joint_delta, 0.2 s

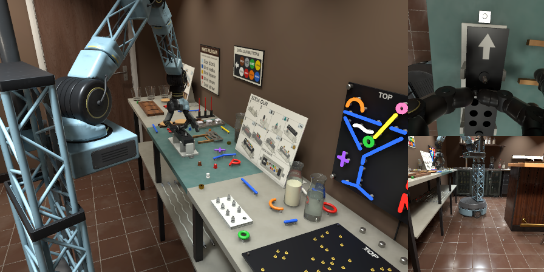R joints -24 45 4 103 -6 31 52, 648 306 994, 0 0 -100, 94 -33 0, 4, tips 0 -16 158, 30 95 176, 0 12 160, -30 95 176. Torso joints 681. Base. Camera -242 -886 1554, 62 69 -37, 74 -67 0

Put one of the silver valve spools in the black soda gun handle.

R500502500500500498499496t500504498i500500500m500496498r500500500
